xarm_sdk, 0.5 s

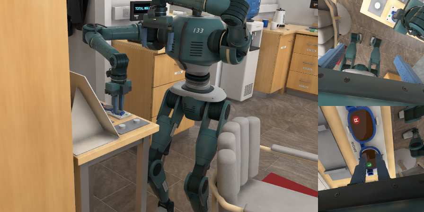R 443 -131 30, 0 -1 -100, -99 16 0, 22. L 352 -10 304, 0 0 -100, 0 -100 0, 110. Base. Camera 1508 704 564, -80 -48 -36, -53 85 5
right.set_servo_cartesian([443.2, -131.2, 29.5, -179.9, -0.8, -99.4])
right.set_gripper_position(167)
left.set_servo_cartesian([351.9, -9.5, 304.1, 179.9, 0.0, 0.0])
left.set_gripper_position(850)
base.move(0.0, 0.0, 0.0)

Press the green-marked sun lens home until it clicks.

right.set_servo_cartesian([439.0, -154.8, 49.6, -180.0, -0.9, -87.7])
right.set_gripper_position(229)
left.set_servo_cartesian([352.1, -9.7, 304.2, 179.9, 0.0, 0.0])
base.move(-0.2, -0.1, 0.0)
